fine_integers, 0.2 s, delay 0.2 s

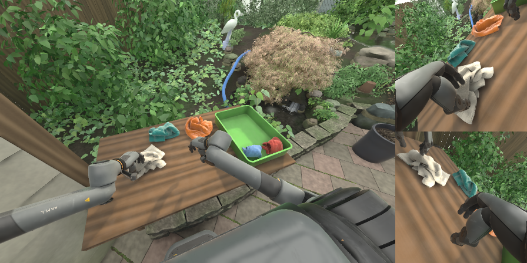R 493 -155 87, 4 2 -100, 91 41 4, 49, tips 17 14 124, 27 79 125, 6 80 125, -16 80 121. L 519 143 85, 7 -2 -100, -92 39 -8, 38, tips 16 -20 123, 26 -74 124, 6 -74 124, -15 -74 121. Base. Camera 125 -26 681, 64 -23 -73, -33 -94 0
49340,-15522,8715,16928,26205,615,4907,1657,1404,12383,2651,7945,12482,560,7976,12470,-1554,7989,12109,51884,14282,8495,-17083,25765,-937,3766,1648,-2001,12344,2602,-7418,12435,560,-7416,12434,-1503,-7431,12103,0,0,0

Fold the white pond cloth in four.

49656,-11176,8599,15851,26783,900,4958,1673,1434,12383,2642,7953,12484,560,7974,12470,-1547,8020,12111,50893,17467,7512,-16593,26037,-1040,4941,1644,-1376,12343,2613,-8026,12435,560,-8034,12437,-1513,-8042,12103,-4,3,-3
